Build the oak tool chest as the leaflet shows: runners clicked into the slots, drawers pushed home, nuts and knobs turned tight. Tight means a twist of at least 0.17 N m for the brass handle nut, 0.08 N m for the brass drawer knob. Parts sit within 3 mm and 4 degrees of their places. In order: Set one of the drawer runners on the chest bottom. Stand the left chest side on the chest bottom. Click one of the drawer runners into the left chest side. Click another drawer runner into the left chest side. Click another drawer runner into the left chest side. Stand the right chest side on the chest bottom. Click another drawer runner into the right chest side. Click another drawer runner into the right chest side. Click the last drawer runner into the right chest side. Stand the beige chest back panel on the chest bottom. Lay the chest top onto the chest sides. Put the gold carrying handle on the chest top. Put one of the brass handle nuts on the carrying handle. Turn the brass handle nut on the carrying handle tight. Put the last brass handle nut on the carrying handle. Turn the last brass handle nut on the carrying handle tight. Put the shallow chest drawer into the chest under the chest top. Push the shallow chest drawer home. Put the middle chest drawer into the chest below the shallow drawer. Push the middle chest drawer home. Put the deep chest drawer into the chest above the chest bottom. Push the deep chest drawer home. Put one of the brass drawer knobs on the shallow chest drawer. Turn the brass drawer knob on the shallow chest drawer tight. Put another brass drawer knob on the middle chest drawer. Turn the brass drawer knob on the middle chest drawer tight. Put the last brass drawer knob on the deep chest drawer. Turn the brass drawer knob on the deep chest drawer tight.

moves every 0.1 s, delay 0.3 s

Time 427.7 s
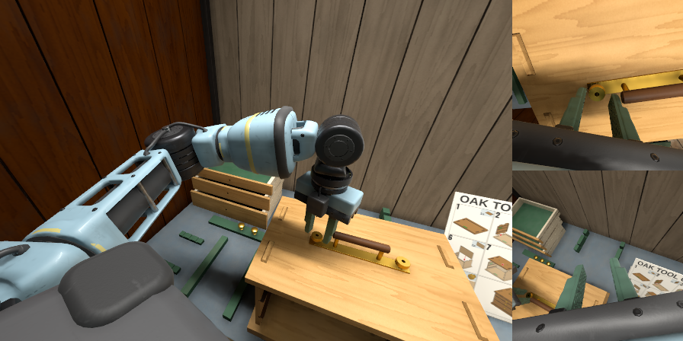C531 R615519338486573567598500520034e607527242 L535586327499600499581500441032e461545344 E537531

L499508500499443501500
L500512500500450501500e498500500
L500508499500471500500
hold
L500501500500499500500
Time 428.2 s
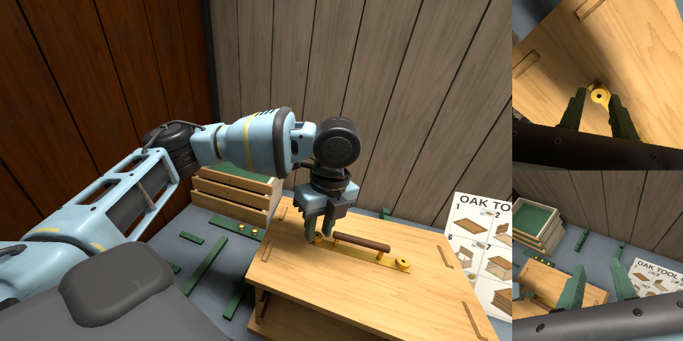C531 R615519338486573567598500520034e607527242 L535588327500600498590500544032e460544344 E537531

hold
hold
L500500502
L500500503500501500467
hold
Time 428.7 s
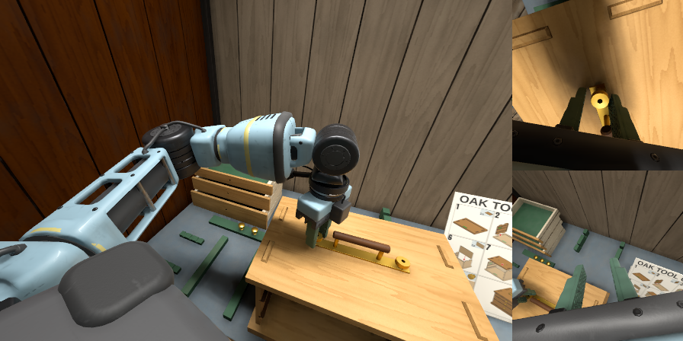C531 R615520338486573567598500520034e607527242 L535590327500600499575500566032e460544344 E537531

hold
L500500500
L500500500501505500500
L500500500501519500500
L500500500500533500500
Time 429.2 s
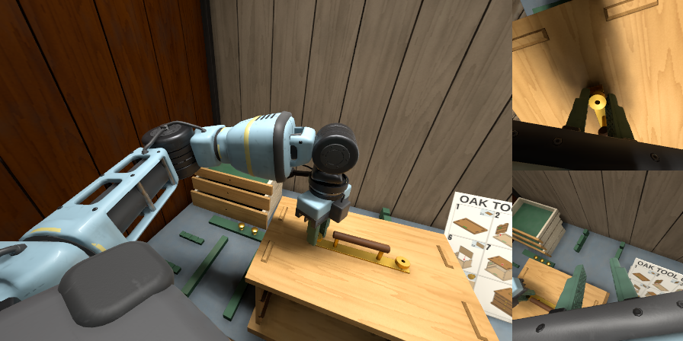C531 R615520338486573567598500520034e607527242 L535590328500600499576500565023e460544344 E537531

L500500500500539500500
L500500500500539500500
L500500500500539500500
L500500500501539499500
L499500500501539499500
